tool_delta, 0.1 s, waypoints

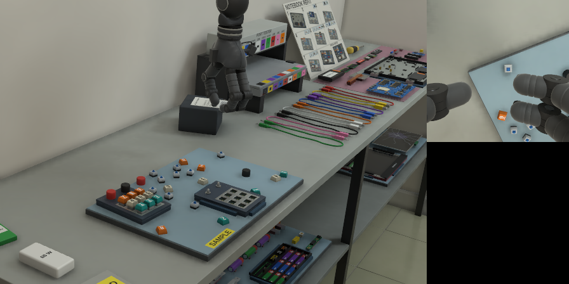R 61 513 1530, -1 100 0, 55 1 -84, 40, tips 0 -38 163, 15 24 160, -15 24 160. Base. Camera 654, 3 37 93, 100 -7 0

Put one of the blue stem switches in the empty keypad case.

R505500525500500494486t500511495i500496500m500496500 B500500500
